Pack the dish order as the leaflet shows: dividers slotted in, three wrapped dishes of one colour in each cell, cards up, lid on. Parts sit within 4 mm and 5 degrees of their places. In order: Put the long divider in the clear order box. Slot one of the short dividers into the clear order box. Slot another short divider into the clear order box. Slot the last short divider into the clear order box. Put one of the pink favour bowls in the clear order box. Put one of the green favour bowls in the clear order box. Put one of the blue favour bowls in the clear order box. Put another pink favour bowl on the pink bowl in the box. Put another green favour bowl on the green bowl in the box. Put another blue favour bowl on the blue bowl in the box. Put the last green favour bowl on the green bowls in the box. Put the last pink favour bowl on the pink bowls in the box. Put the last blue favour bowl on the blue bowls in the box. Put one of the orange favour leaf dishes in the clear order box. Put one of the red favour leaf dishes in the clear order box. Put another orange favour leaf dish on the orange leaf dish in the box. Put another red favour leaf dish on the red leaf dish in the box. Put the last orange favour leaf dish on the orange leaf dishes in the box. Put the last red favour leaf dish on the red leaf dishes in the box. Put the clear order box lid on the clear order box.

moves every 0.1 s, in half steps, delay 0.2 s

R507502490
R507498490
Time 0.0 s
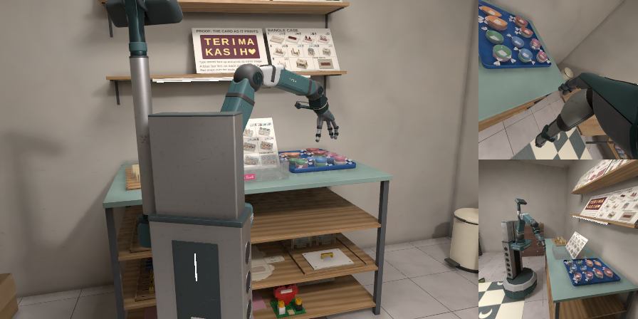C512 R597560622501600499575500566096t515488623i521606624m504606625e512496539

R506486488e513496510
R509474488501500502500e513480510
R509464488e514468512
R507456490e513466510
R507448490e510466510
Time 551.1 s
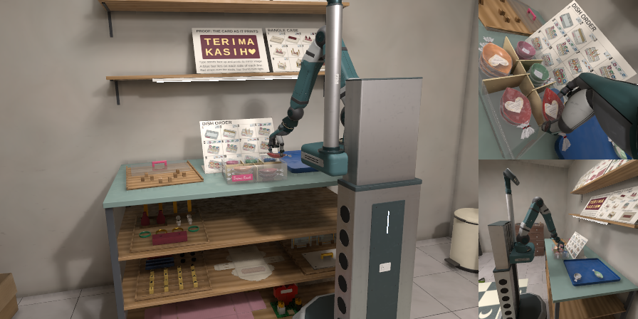C512 R548586671498600501442498581040t515509625i515584626m506543570e596457610

R469500466
R483502481500498500500
hold
R491500489
R493500490
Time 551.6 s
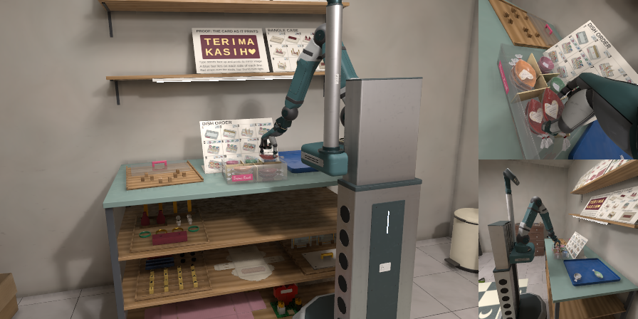C512 R538585659498600499432499573040t515509625i515584626m506543570e593456606

R494512492500498497500
R492528493500494493500
R492540493500494493500
R494548492499498496500
R495542491
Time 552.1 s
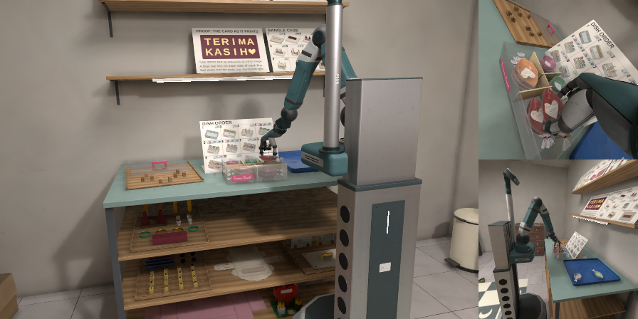C512 R537586659499600499431500572040t515509625i515584626m506543570e591457608

R494530492
R494520492t500502500i500498500
R494516492
R495510491
hold
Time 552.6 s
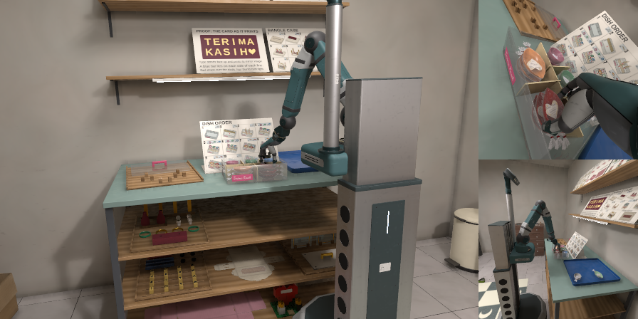C512 R537597659502600498429503571039t515510625i515584626m506543570e585462614

Rt501502500
hold
hold
Rt500501500i500499500
Rt499499500i500501500
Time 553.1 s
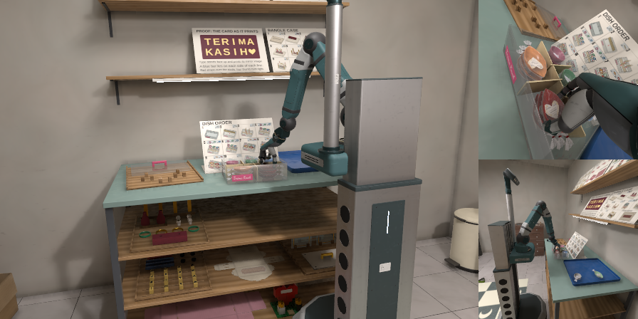C512 R537598659502600498429503571038t515510625i515584626m506543570e584463615

R495502494t499497500i500503500
Rt500495500i500505500
Rm500500501
R495500491t500497500i500503500m500500502
Rt500498500m500500503
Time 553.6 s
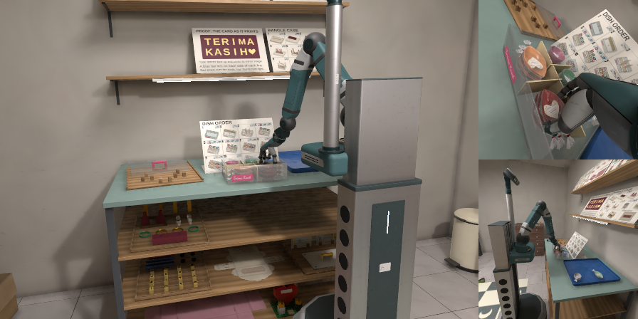C512 R537598659502600498429503571043t515507625i515587626m506543570e584463615

Rm500500503
hold
Rt500498500
Rt501498500
hold
R495494491
R495484491t501499499
R494470492
R495460494
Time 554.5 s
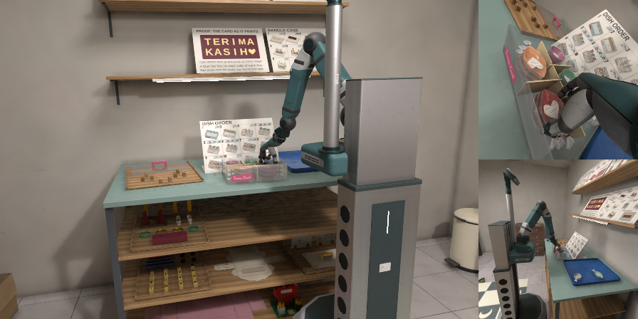C512 R537598659502600498429503571047t514504625i515589626m506543573e585463615

R495460494
R495468491m500500501
R494482492t500500501
hold
hold
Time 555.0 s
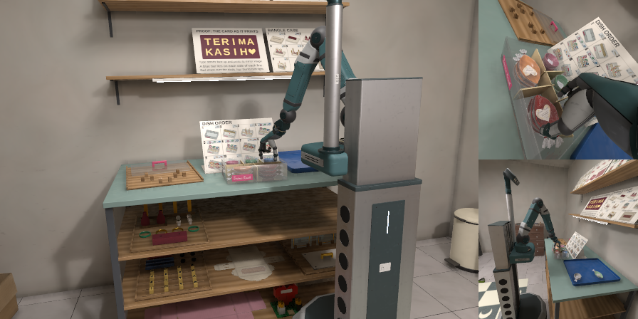C512 R537588659502600498429502571048t515503624i515589626m506543574e591458609

hold
Rt500502500i500499500
Rt500510500i500490500
hold
Rt500510500i500491500
R495502491502500499500t500503499i501497499
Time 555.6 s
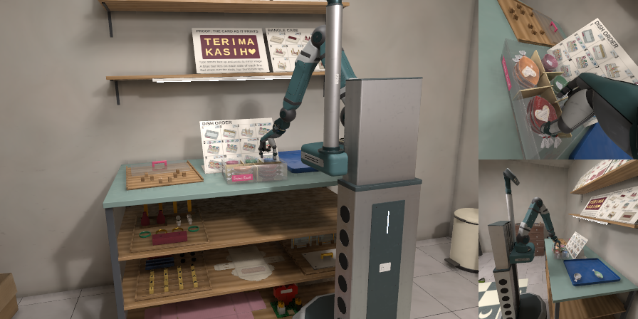C512 R537587659502600498429503571040t515508625i515584626m506543574e591457608

R494504489503496498500t500499500i500498500
R494508489506490495500t500498500i500498500
R494514489511482494500t500509499i500489499m500500498
R496518488514478492500t500502500i500500499m500501500
R496518488515476491500t500501500i500503500
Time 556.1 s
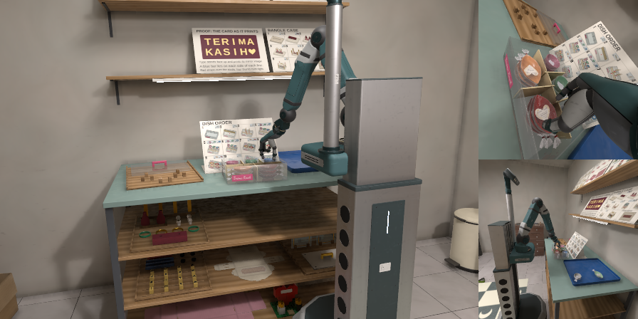C512 R537588659503600500427502568033t515513625i515578626m506543574e591458609

R495518486515476491500t500498500m500500501
R493518488512482493500
R494520489506490495500
R495518491503496498500
R494516492
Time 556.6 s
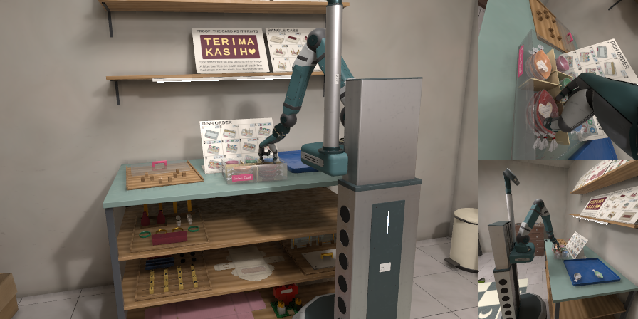C512 R538593659509599514414501551030t515516624i515577625m506544574e587460611

R494512489
hold
R495502491
hold
hold
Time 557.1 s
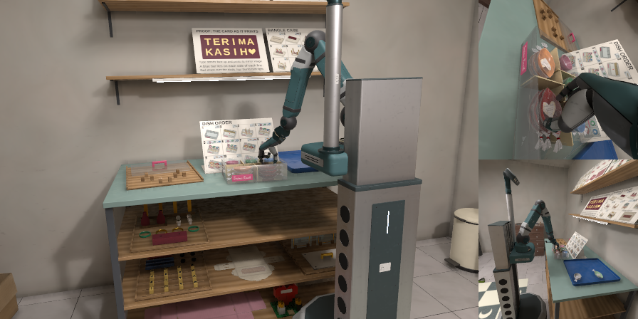C512 R538596659509598515413500550030t515516624i515577625m506543574e585461613

hold
R494502492498504501500
R495502494497508502500
R495502494492512503500
R495502494492514503500t500501501
R495502494494512505500
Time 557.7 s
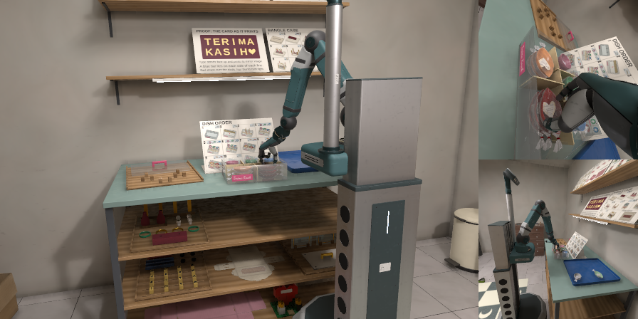C512 R538596659509599514415500552030t515516624i515577625m506543574e585462613

R497500492495510504500
R495486491
R494472492
R494462492t500499499
R495462491
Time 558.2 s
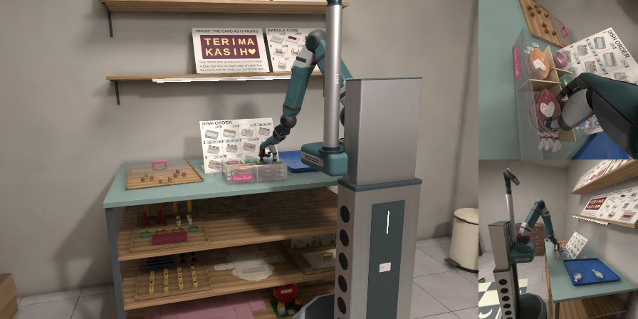C512 R538593659506600507420501560029t515517625i515578625m506543574e586461612

R495476491
hold
hold
hold
hold
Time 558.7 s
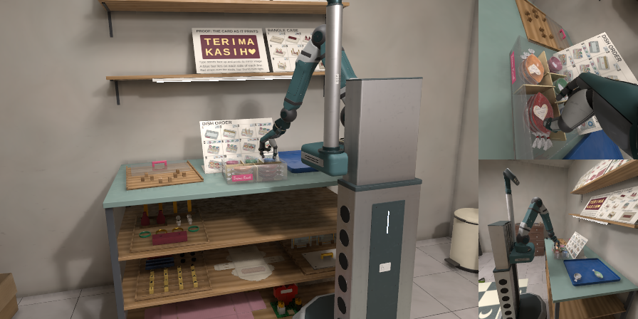C512 R538587659506600507420501560030t515516624i515578625m506543574e591457607

Rt500497501i500504501m500500504
Rt500489501i502514501m499503520
Rt500482501i504519501m498523542
Rt501480499i506522498m498555544
Rt500483497i504514497m499552527
Rm500534507
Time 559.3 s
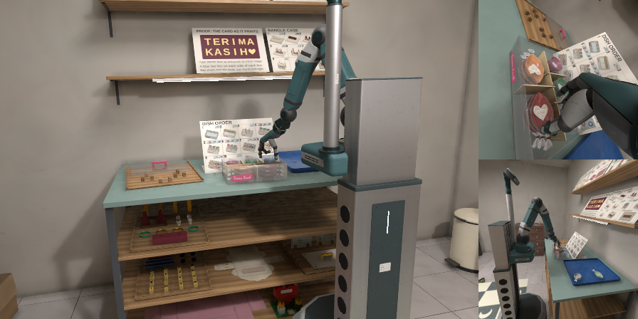C512 R538587659506600507420501560049t515505625i517592627m505547598e591457608

Rm500517500
hold
Rt500499500
hold
hold
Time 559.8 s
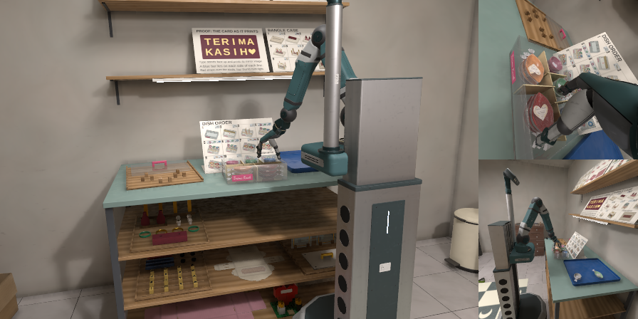C512 R538587659506600507420501560096t515488623i521601626m504606625e591457608

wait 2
R497502492500502500500t500508502i500499500m500496500
R510500503500506500500t500518502i500491500m500488500
R528500514500512500500t500516501m500488500
R553498530501520502500t500511500i501493499m500488500
R574498544501528502500t500510500i501493499m500488500
R587498551500532503500t500513500i500490500m500488500
R594498556501534502500t500512500i500490500m500488500
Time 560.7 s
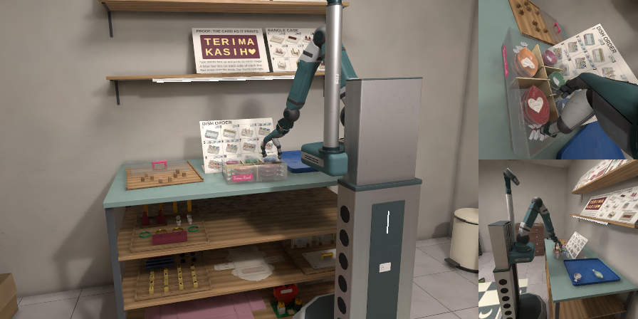C512 R544587663506600507425500567072t515505625i521591626m504593625e594457609

R596498560502534503500t500510500i500489500m500488500
R599498560501534502500t500508500i500489500m500489500
R602498560501534502500t500502500i500495500m500495500
R603496562501534502500t500503500i500495500m500496500
R605496561502534503500t500505499i500495499m500497499
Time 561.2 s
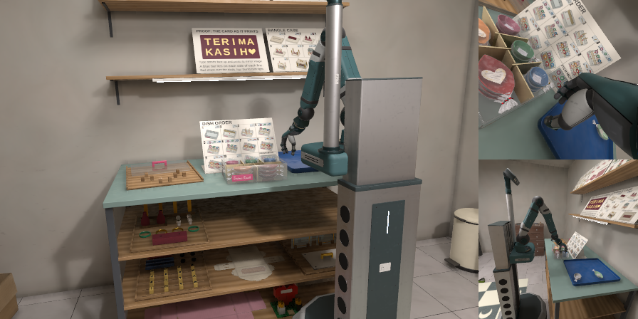C512 R568586679505600505449498586038t515521625i521575626m504574626e603456613

R605498561504532502500t500502500i500497500m500499500
R606498562503530500500
R608498561501530502500
R609496560502528503500t500499500
R609496560504528502500
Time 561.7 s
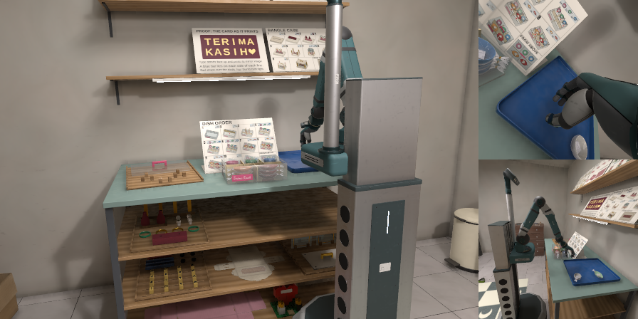C512 R591585694503600505474496597030t515525624i521570625m504570625e611457619

R608496558504526502500
R609498557503524500500
R611498559504524502500
R609498557504524502500
R609496557504522502500
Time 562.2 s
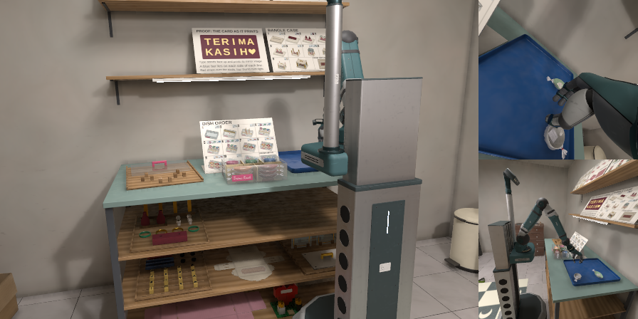C512 R618584712502600505502495600031t515524625i521570626m504570625e619461626

R610496554504520502500
R610498554504518502500
R608498555504518502500
R608498555504518502500
R610496554504516502500
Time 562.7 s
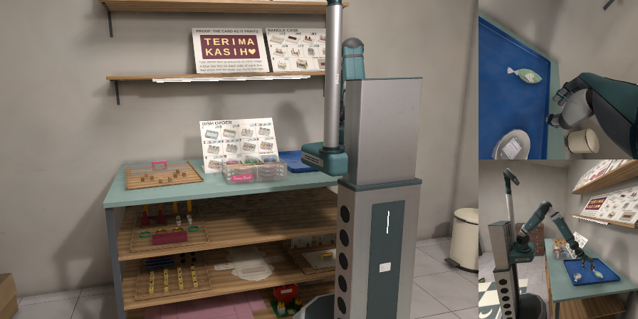C512 R644584728501600507522493597031t515524625i521570626m504570625e629468634

R609496553504516502500
R607496554504516502500
R607498554504514502500
R607498554506514501500
R603498549506512501500
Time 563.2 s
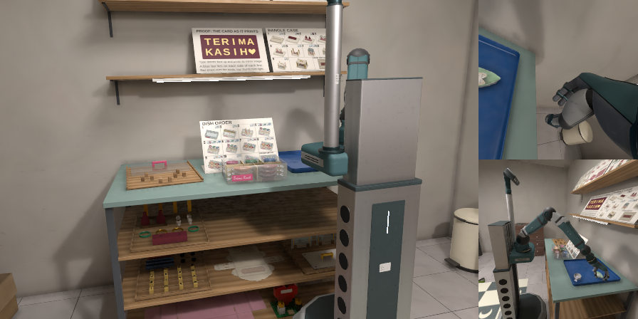C512 R669583745500600509538491592031t515524625i521570626m504570625e639479643

R595498545506510501500
R576498533504508502500
R556498520504506502500
R533498507
hold
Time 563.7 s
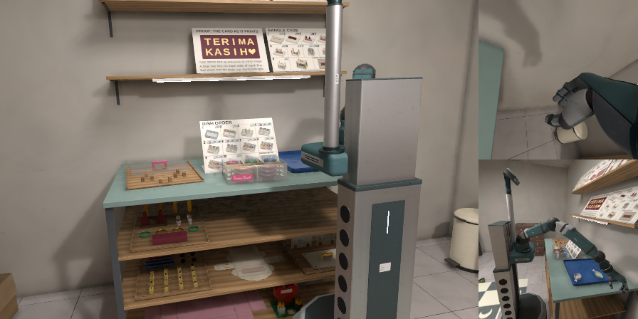C512 R692582759500599511548490587031t515524625i521570626m504570625e649495651

hold
hold
B499500502
B493500510
B484500522
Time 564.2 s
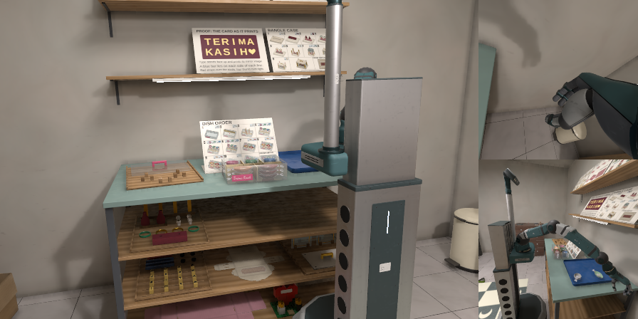C512 R695582761500599513549489586031t515524625i521570626m504570625e650497652

R507498490 B474499539
B465498557
R504498492 B459497567
B453496572
B447495575
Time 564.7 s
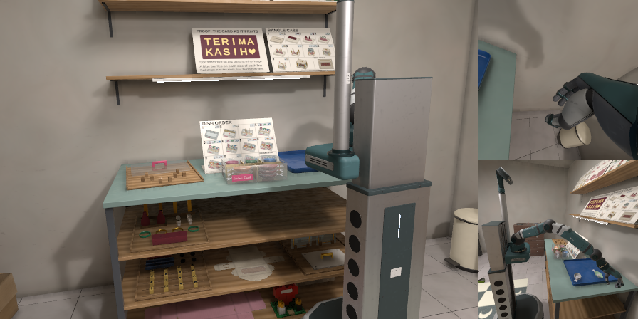C512 R678582756499599513540489591031t515524625i521570626m504570625e646497644

R510500493 B443494578
B441494581
B442493581
B443493579
R494510499 B444494575
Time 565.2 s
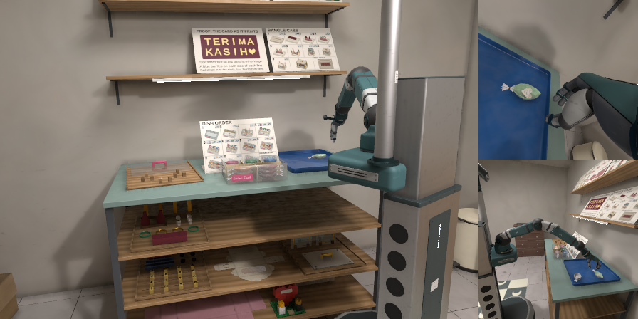C512 R639582740496599512516489598031t515524625i521570626m504570625e635497621

B448494566
B454495560
R500494490 B460496550
R494496489 B466497539
B474497530
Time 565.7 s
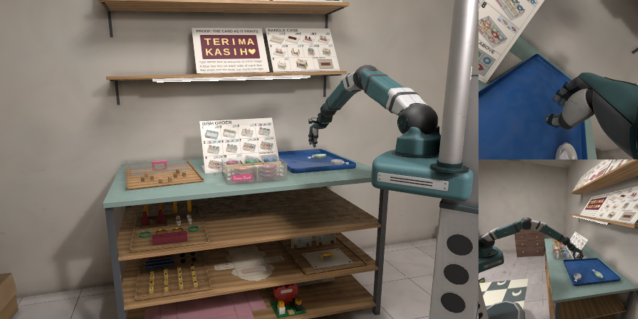C512 R603582712492599510488489599031t515524625i521570626m504570625e630497596

B484498518
R505508509 B494498506
B503498506
B513498516
B522498531
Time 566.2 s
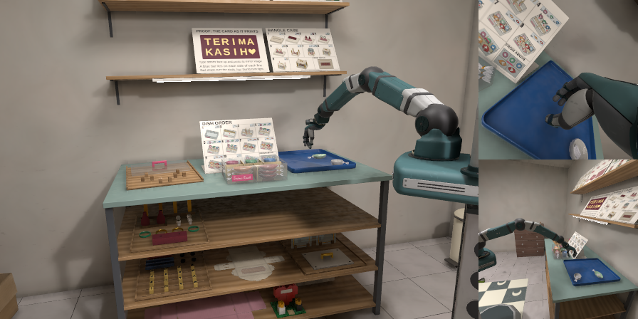C512 R594581698491599510479489597031t515524625i521570626m504570625e632500588

R496506501 B531499546
R495502496 B539501560
B547502569
R497502500 B554503575
B559504580
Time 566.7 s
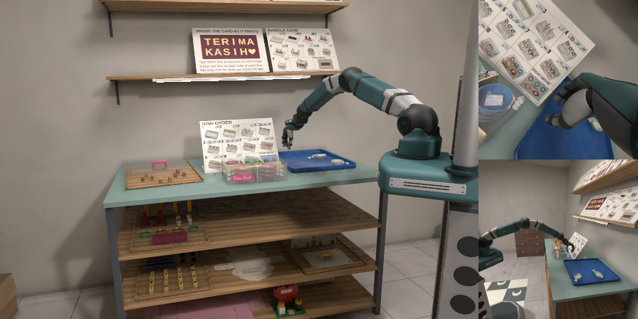C512 R566581697490599509470489595031t515524625i521570626m504570625e613500591

B563505586
B566506588
R503476468 B568507590
B568507588
B568507583
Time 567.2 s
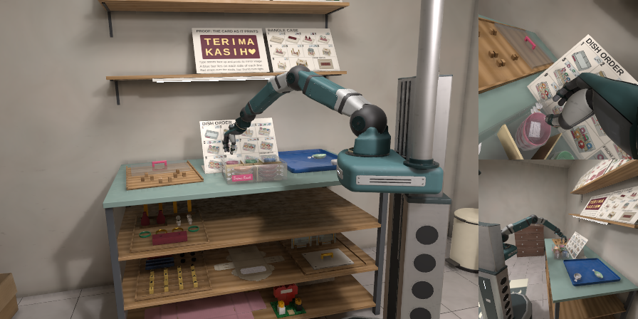C512 R481582676488599505443489582031t515524625i521570626m504570625e565495586

B566507579
R499500486502500499500 B562507573
R502494483 B556506565
B549505555
R502500493 B542504545
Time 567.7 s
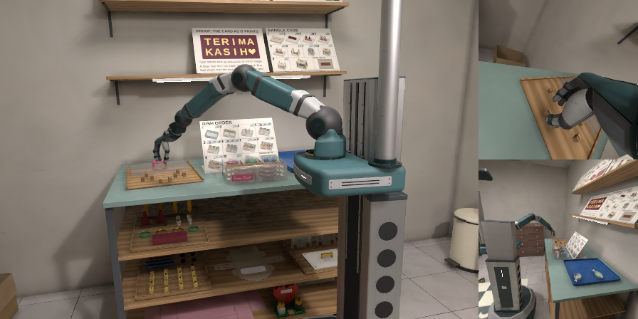C512 R408582628487599501421489561031t515524625i521570626m504570625e514494567

B534504535
R483508481 B526503525
R490508480 B516503513
R501496489 B507503506
B505503498
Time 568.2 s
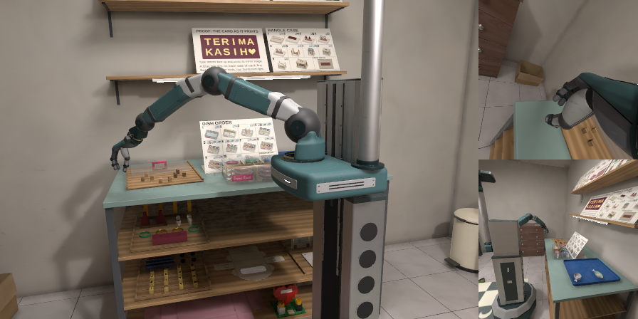C512 R377582598488599500413489548031t515524625i521570626m504570625e486497550

R493506490500502500500 B512503488
R491504482 B523502473
R489502473 B532501455
R493502478 B540500439
R499498488 B547498427
